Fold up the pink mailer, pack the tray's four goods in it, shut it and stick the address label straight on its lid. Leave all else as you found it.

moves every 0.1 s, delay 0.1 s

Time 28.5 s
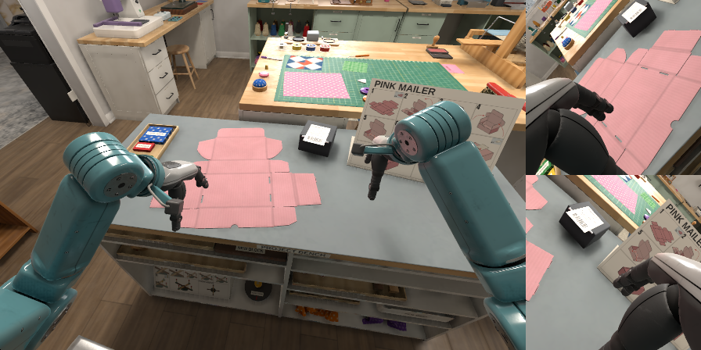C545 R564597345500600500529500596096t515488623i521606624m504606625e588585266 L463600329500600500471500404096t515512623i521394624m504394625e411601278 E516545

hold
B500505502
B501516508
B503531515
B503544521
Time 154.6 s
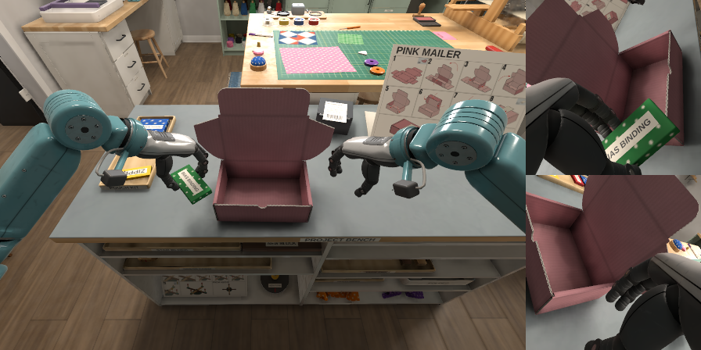C548 R546595330497600505444494583050t515514625i521579625m504579626e614576268 L463597335503600502419504441043t515485624i521426625m504426626e397582273 E500548

L529505515500519500500
L530505515500519500500
L531505515500518500500
L530505515500518501500
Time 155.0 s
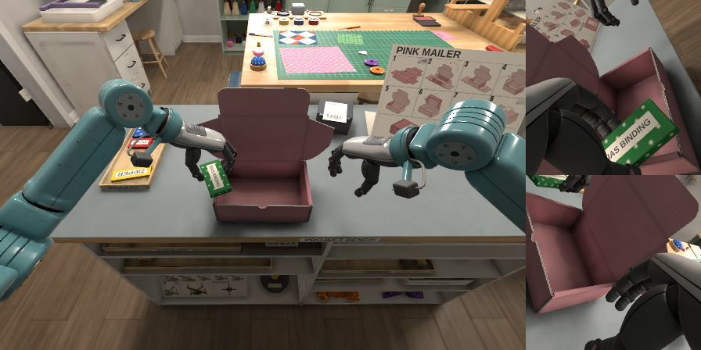C548 R546595330497600505444494583050t515514625i521579625m504579626e614576268 L476599341503600501406503466043t515485624i521426625m504426626e408581284 E500548

L529505515500519501500
L529507515500518500500
L527516514500516500500
L522527511501514501500t500489498m500505498
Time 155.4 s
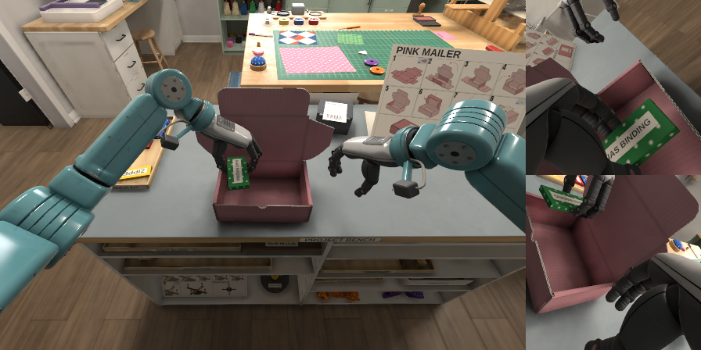C548 R546595330497600505444494583050t515514625i521579625m504579626e614576268 L488602348502600499400502492043t515485624i521426625m504426626e423576293 E500548

L513536507501508500500
L505542503501503500500
L500543500
L499540499500500500500
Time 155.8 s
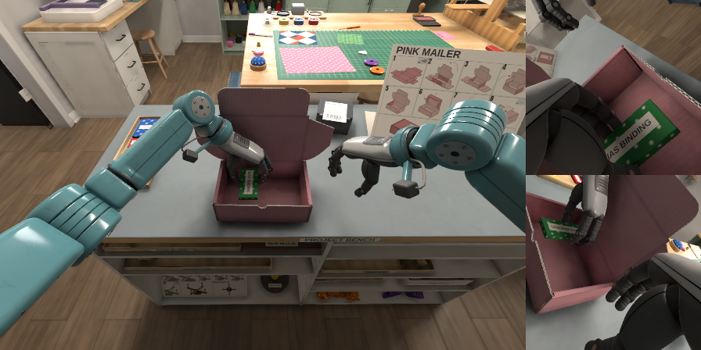C548 R546595330497600505444494582050t515514625i521579625m504579626e614576268 L493618350502600499400502503043t515485624i521426625m504427625e432577295 E500548

L499530500
L500520500
L500509500
L500503500
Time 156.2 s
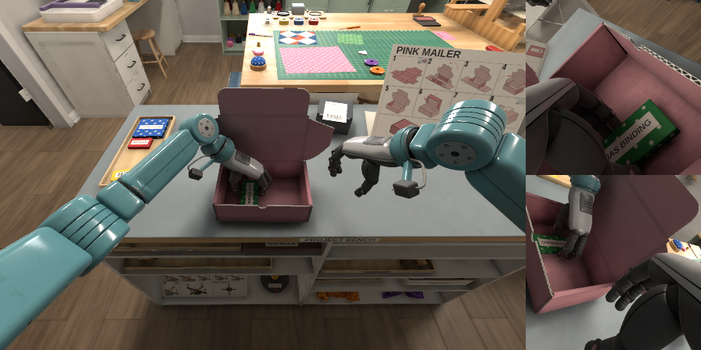C548 R546595330497600505444494582050t515514625i521579625m504579626e614576268 L493629350502600499400502503044t515485624i521427625m504427625e435581293 E500548

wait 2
Lt500491499i500505499m500503499
Lt500497500i500502500m500501500
Lt500501500i500499500m500499500
Lt500501500i500499500m500499500
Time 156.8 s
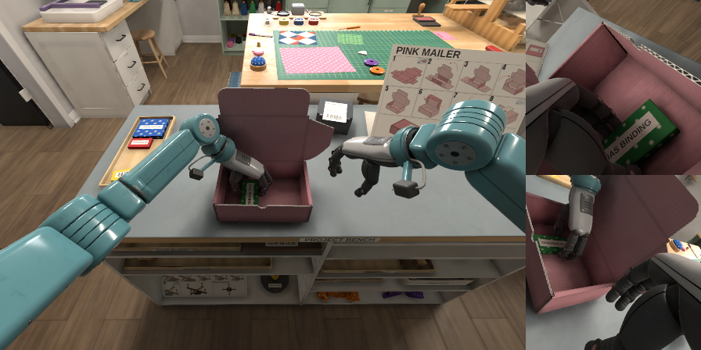C548 R546595330497600505444494582050t515514625i521579625m504579626e614576268 L493629350502600500400502503045t515486624i521426625m504426625e435580293 E500548

Lt500502500i500498500m500498500
Lt500503500i500498500m500498500
Lt500506500i500493500m500493500
Lt500507500
hold
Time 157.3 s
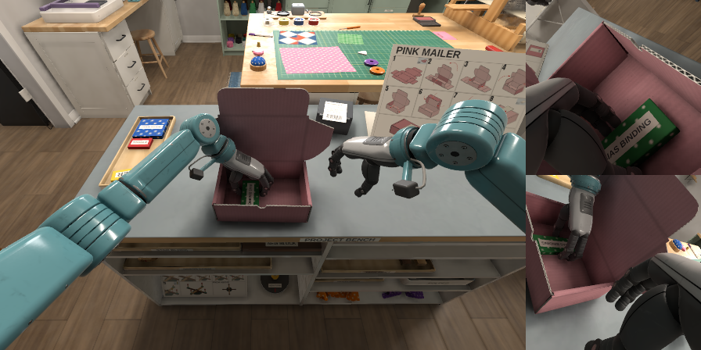C548 R546595330497600505444494582050t515514625i521579625m504579626e614576268 L493629350502600500400502503052t515488624i521420625m504420625e435580293 E500548

Lt500506501
Lt500506501
hold
L498501499
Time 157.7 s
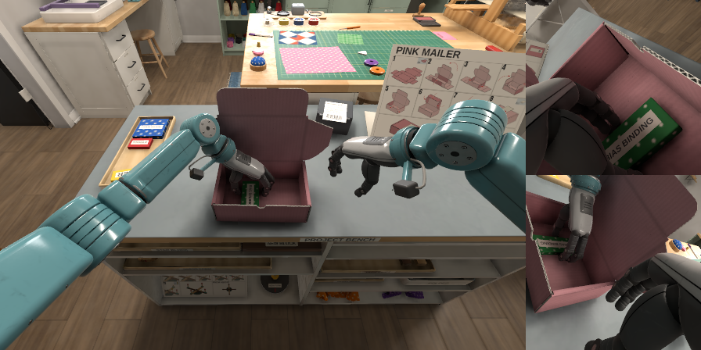C548 R546595330497600505444494582050t515514625i521579625m504579626e614576268 L494629350502600500400502503059t515491624i521418625m504418625e435580293 E500548

L498492499
L498480500t500502500
L500464501t500497500
L500454500t500495500
